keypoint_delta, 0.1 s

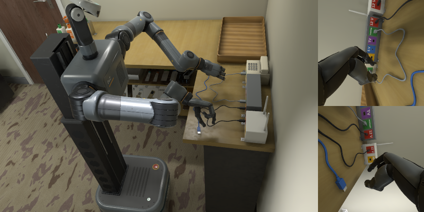R 104 926 806, 20 71 -67, 98 -17 12, 15, tips 17 24 123, 25 68 125, 6 44 75, -13 40 67. L 210 924 1132, 52 74 42, -74 14 66, 14, tips 17 -25 123, 25 -68 125, 6 -43 75, -13 -40 66. Base. Camera 1002, -10 70 71, 99 14 0

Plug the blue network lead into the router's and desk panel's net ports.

R493503515473501502483500492t500500501i500500500m500500499r500500500 L495501541475501517490500522t500500500i500501500m500500500r500500500 B500500500
